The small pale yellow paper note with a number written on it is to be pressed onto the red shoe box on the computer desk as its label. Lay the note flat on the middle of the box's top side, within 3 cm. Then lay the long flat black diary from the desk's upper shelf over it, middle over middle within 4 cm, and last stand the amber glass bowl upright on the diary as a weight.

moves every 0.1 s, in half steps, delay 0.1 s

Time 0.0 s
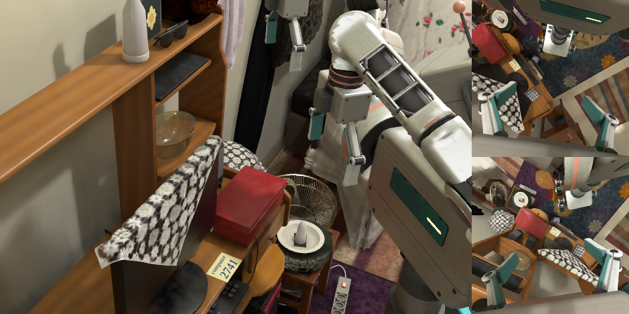C536 R536660578500600500532500405144e592636626 L555670488500600500532500405144e599634422

hold
R500494500e514486491 L500494500
R500480500e538458475 L500480500e502480500
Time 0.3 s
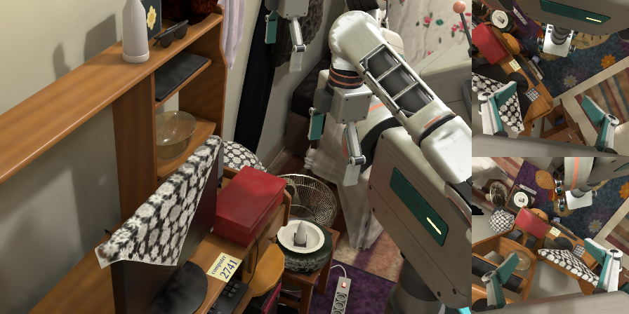C536 R536659578500600500532500405144e592636625 L555670488500600500532500405144e599634422

R502460500e545436468 L500462500e504460503
R502446498e534428472 L502446498e506448503
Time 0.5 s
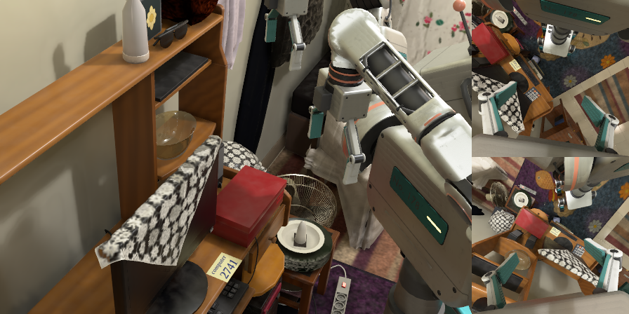C536 R536657578500600500532500405144e596631622 L555667488500600500532500405144e600632423

R500440500e516434481 L500440498e503442505
R496444501e504442493 L498444500e502446502
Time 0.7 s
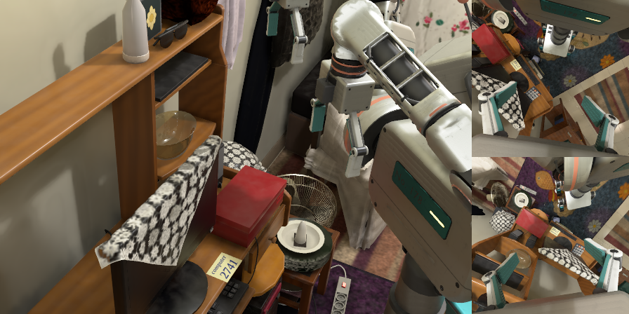C536 R536652578500600500532500405144e598625621 L556662488500600500532500405144e600627423

R496454501e497452504 L496454501e496450497
R500472500
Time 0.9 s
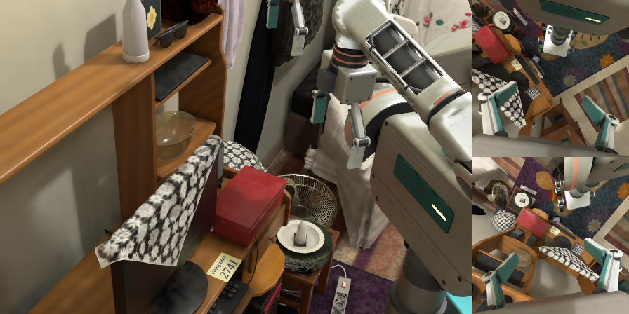C536 R536647578500600500532500405144e598621620 L555658488500600500532500405144e600623423

hold
hold
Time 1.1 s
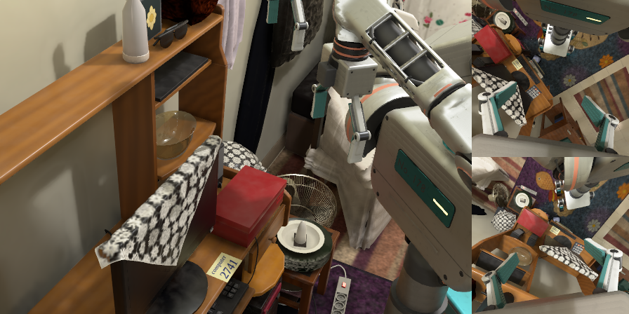C536 R536646578500600500532500405144e598619621 L555656488500600500532500405144e600621423

L500498500
hold
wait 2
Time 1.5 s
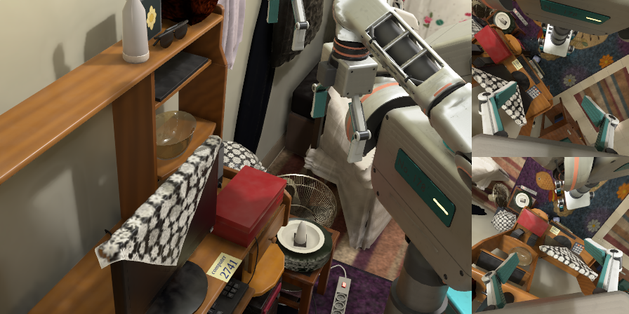C536 R536646578500600500532500405144e598619621 L555656488500600500532500405144e600621422

R504512499491500486496e471516521
R509528498479498471490e452528537
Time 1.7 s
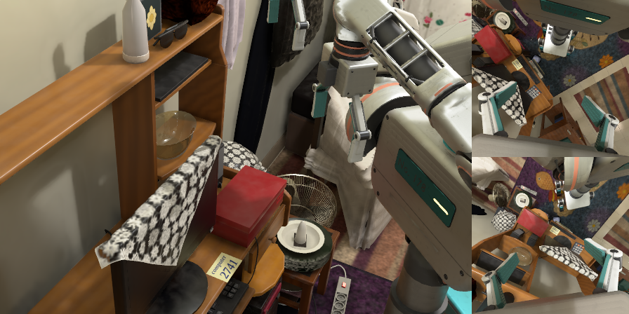C536 R536646578501600499532499405144e597619622 L555656488500600500532500405144e600621423

R511544498468498455500e435542550
R511554496460500445494e430552554
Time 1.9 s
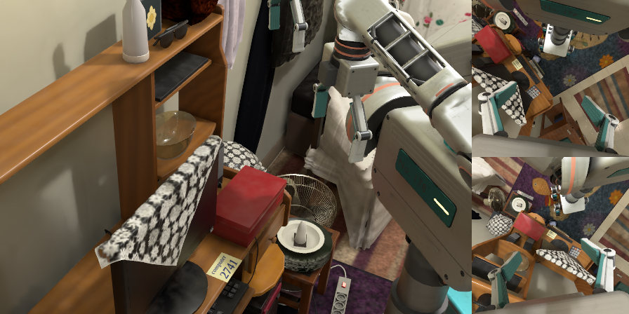C536 R537649577512599491532488406134e592622626 L555656488500600500532500405144e600621422

R514560493457502439500e426562557
R513562488455502436493e425576561
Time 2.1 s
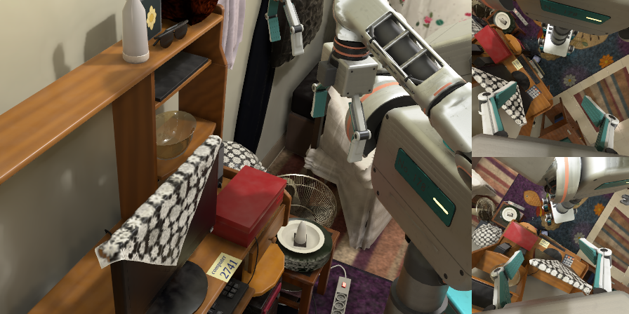C536 R538654577528594479528471408128e586627630 L555656488500600500532500405144e600621422

R510566490455504436500
R505576493455508438491
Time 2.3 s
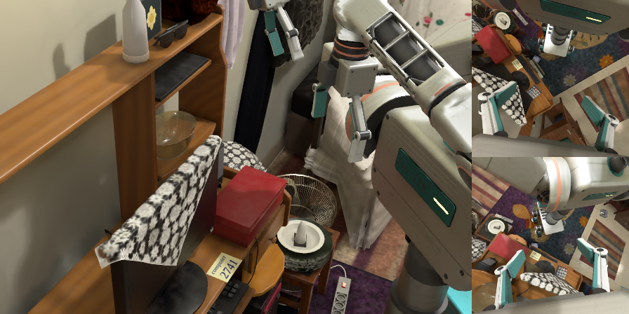C536 R539659576545584468520456413120e579634635 L555656487500600500532500405144e600621422

R499594494454512442500
R495612493452518446490e472614572
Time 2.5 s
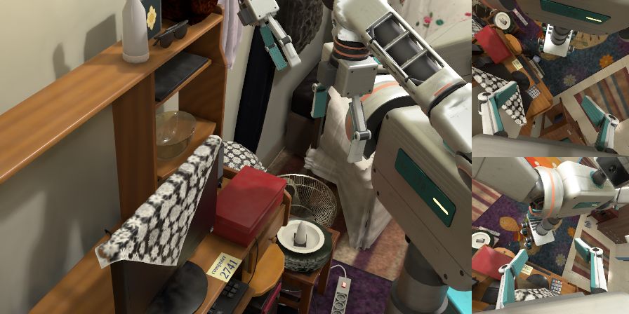C536 R539664576554574460512446417111e577638638 L555656488500600500532500405144e600621422

R487630491449526457500e495626577 L502500500
R482642490451534470491
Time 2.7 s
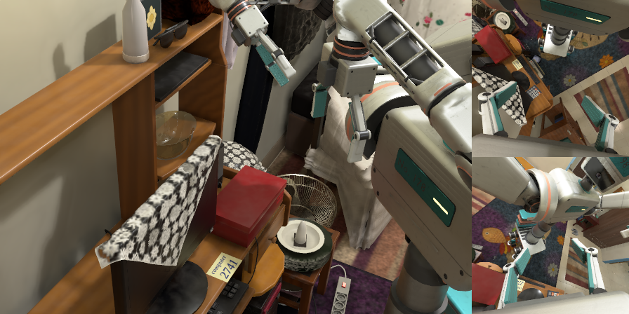C536 R539674575562558448499434425100e573648644 L555656488500600500532500405144e600621422

R476646485456536483500e525608560
R477646483461536492492e531548530
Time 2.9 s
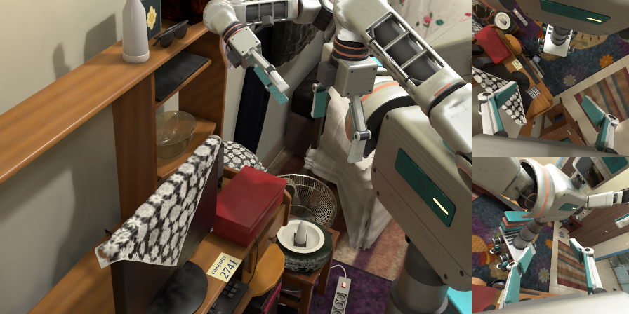C536 R537689574560542431483423439091e575664653 L555656488500600500532500405144e600621422

R477648483464538499500e532506512
R478654489466544506491e535502511
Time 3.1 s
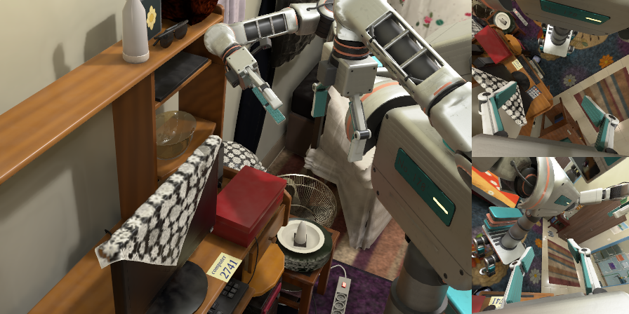C536 R535698573555535424478418447082e576665654 L555656488500600500532500405144e600621422

R480658496467550510500
R485662501467556514491
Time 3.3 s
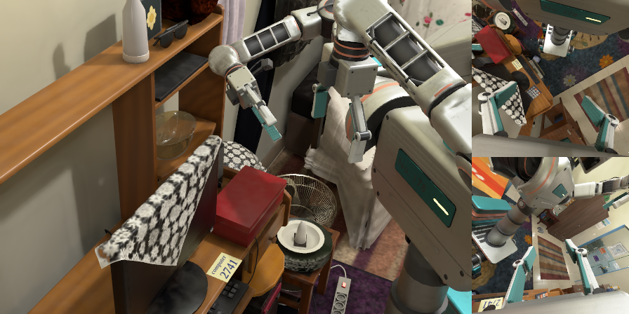C536 R533713572542525413472412462073e580666656 L555656487500600500532500405144e600621422

R489662502471562515500
R494664499475566515494
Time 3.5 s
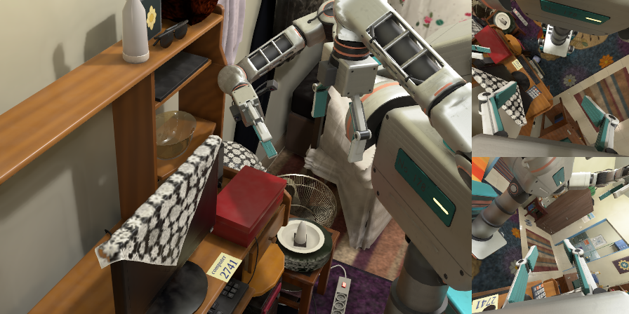C536 R532726572526516405471407476063e581669657 L555656488500600500532500405144e600621422

R496664499480570517500
R498664500487574516500
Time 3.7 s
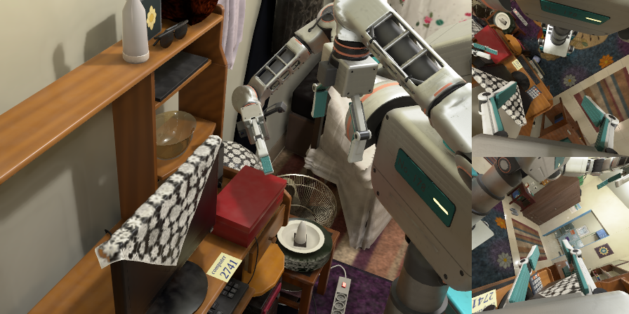C536 R531740571506510401471405489057e582673658 L555656487500600500532500405144e600621422

R500664498493576513500
R503664494500576508500
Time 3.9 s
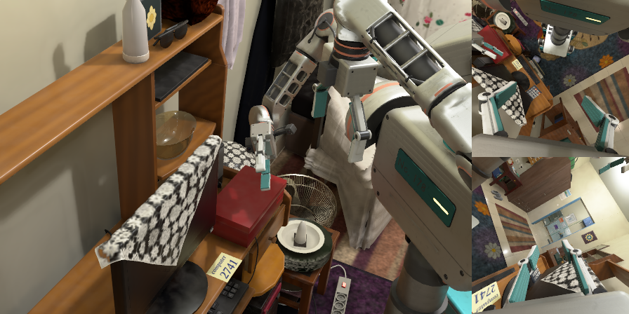C536 R531753571485505401474403499057e581679660 L555656488500600500532500405144e600621422

R502666490507574505500
R503666486514574501500
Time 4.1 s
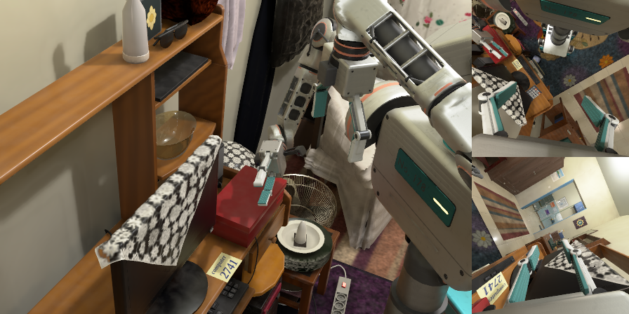C536 R531766570464504407476403505057e578687660 L555656488500600500532500405144e600621422

R502668482521574496500
R500666480526574493500
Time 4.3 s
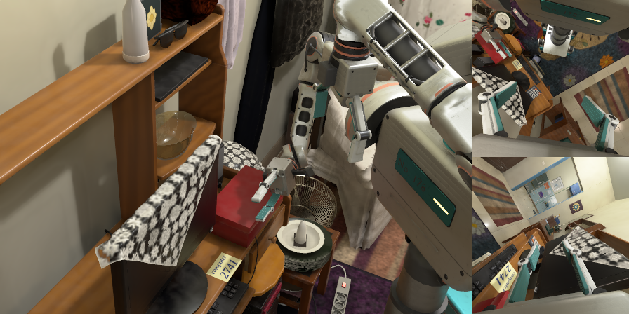C536 R531776569450506413477403506057e576692660 L555656488500600500532500405144e600621422

R499664475533572488500
R498658471536570485500
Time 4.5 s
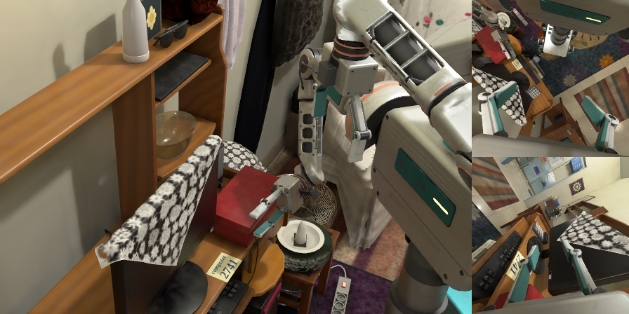C536 R531792567430514430476403504057e571711657 L555656488500600500532500405144e600621422

R496652469540568481500e476668436
R494644468541564478500e481664423
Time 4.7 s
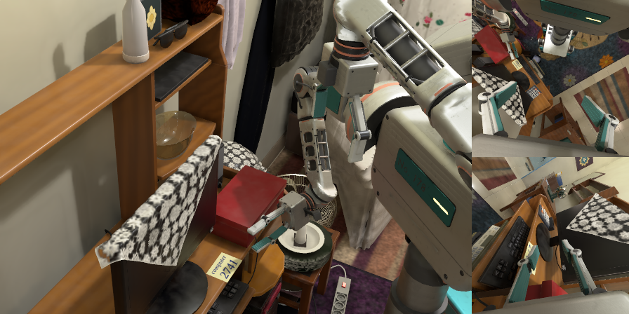C536 R531802565422521442473404501057e570718655 L555656488500600500532500405144e600621422

R484626477539556477500e482636423
R470606486532544480500
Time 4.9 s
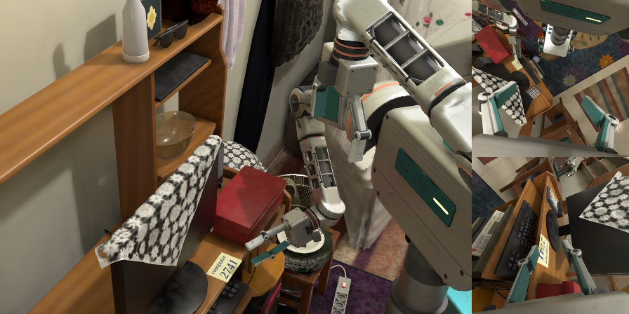C536 R530816562413534463466406494057e567738646 L555656488500600500532500405144e600621422

R451578499522528484500
R435554508512516490500
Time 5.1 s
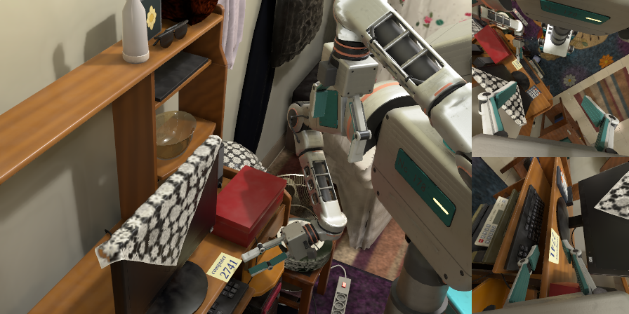C536 R528822561412539473462408491057e567742643 L555656488500600500532500405144e600621422

R435534512
R445522512
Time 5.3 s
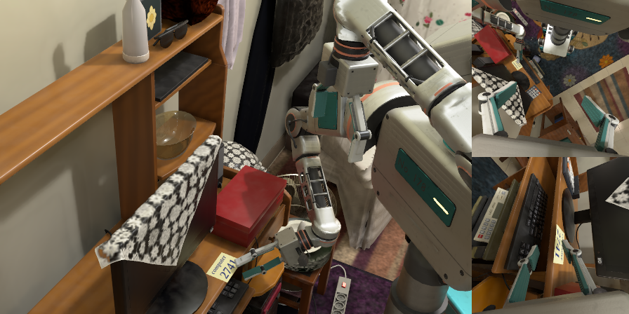C536 R523826562412542478459409490057e565745640 L555656488500600500532500405144e600621422

R466512510
hold
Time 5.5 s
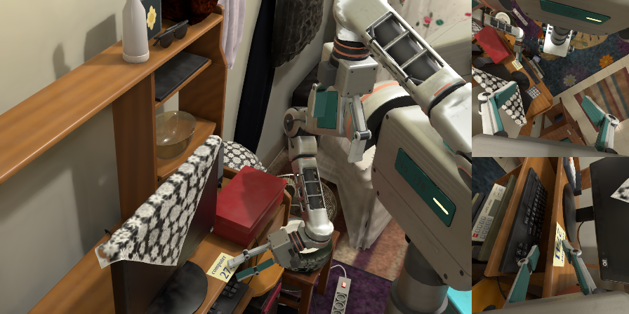C536 R518828562412542479459409490057e564745639 L555656488500600500532500405144e600621422

hold
R498500500
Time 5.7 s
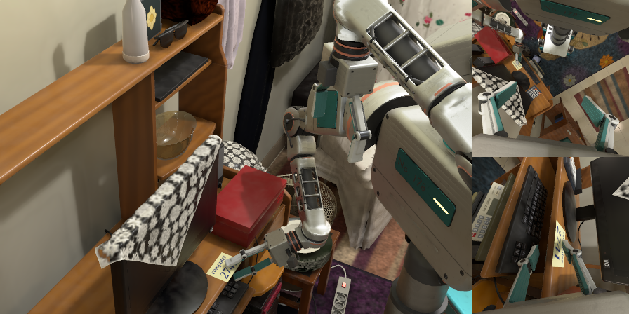C536 R517829563412542479459409490057e563745639 L555656488500600500532500405144e600621422

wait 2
R500502500
R498506498
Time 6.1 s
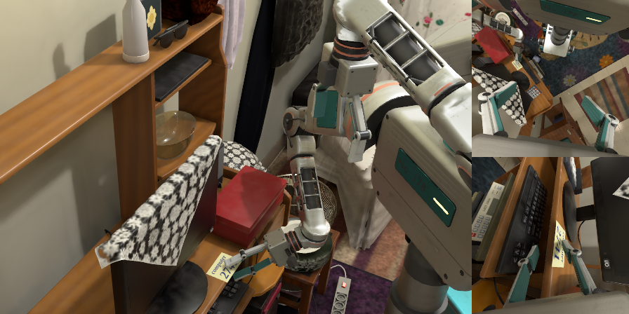C536 R517829563412543479459410490057e563744639 L555656488500600500532500405144e600621422

R499510496500500502500
R499512496
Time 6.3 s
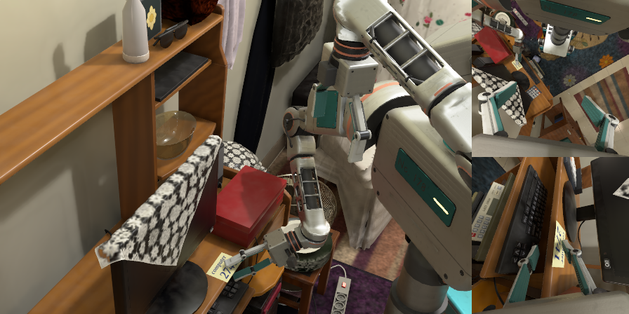C536 R516829563412543479459410490057e563745638 L555656488500600500532500405144e600621422

R500512498
R500512500
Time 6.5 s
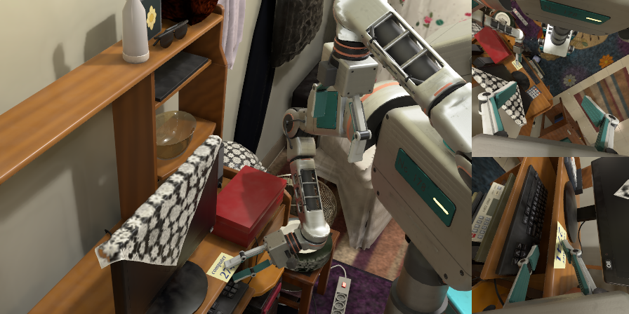C536 R516830562412542478459409490057e563746638 L555656488500600500532500405144e600621422

R500512500
R500500500
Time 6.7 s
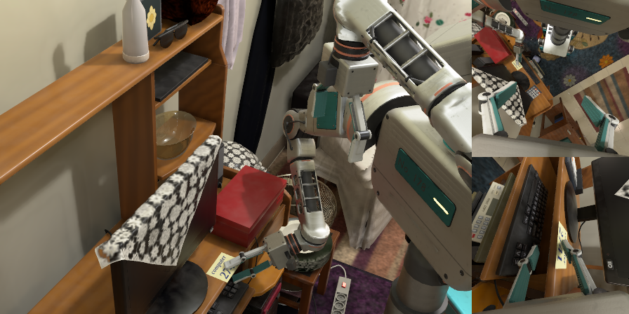C536 R516830562411541478460409490057e563747637 L555656488500600500532500405144e600621422

hold
hold
